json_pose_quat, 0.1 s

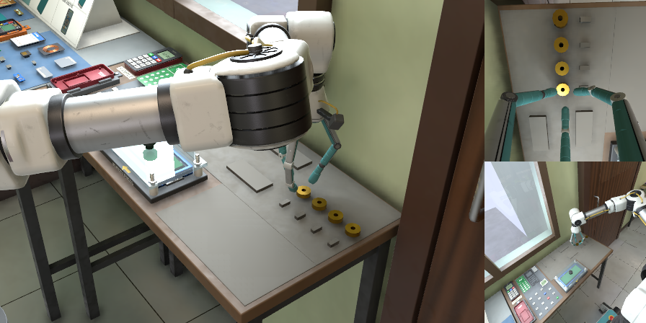R 632 -153 36, 0 0 -100, -90 44 0, 36, tips 0 -24 200, 21 12 199, -21 12 199. Base. Camera 42 -926 782, 42 69 -59, 86 -51 1
{"arm": {"position": [0.632, -0.153, 0.036], "rotation": [0.000, 0.531, -0.847, -0.002], "gripper": 0.036, "thumb": [0.000, -0.024, 0.200], "index": [0.021, 0.012, 0.199], "middle": [-0.021, 0.012, 0.199]}, "base": [0.000, 0.000, 0.000]}

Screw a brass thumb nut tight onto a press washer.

{"arm": {"position": [0.637, -0.163, 0.035], "rotation": [0.002, 0.568, -0.823, 0.001], "thumb": [0.000, -0.025, 0.200], "index": [0.022, 0.013, 0.199]}}
